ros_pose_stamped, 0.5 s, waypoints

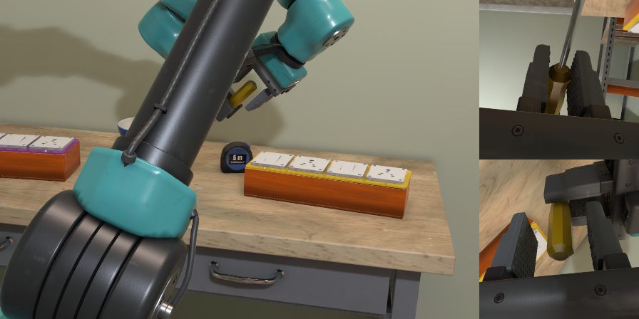R 620 -15 254, 0 70 -71, 0 71 70, 47. L 624 25 214, 0 -71 -71, 100 1 0, 19. Camera -400 -595 506, 82 48 -31, 51 -86 3
right_pose: {position: {x: 0.6196, y: -0.0146, z: 0.2538}, orientation: {x: 0.002, y: -0.925, z: -0.381, w: 0.000}}
right_gripper: {position: 0.0465}
left_pose: {position: {x: 0.6236, y: 0.0245, z: 0.2142}, orientation: {x: 0.650, y: 0.657, z: -0.270, w: 0.271}}
left_gripper: {position: 0.0194}

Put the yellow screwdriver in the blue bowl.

right_pose: {position: {x: 0.6585, y: -0.0671, z: 0.2768}, orientation: {x: 0.163, y: -0.931, z: -0.324, w: -0.040}}
right_gripper: {position: 0.0908}
left_pose: {position: {x: 0.6362, y: 0.0502, z: 0.2201}, orientation: {x: 0.651, y: 0.656, z: -0.268, w: 0.271}}
left_gripper: {position: 0.0012}
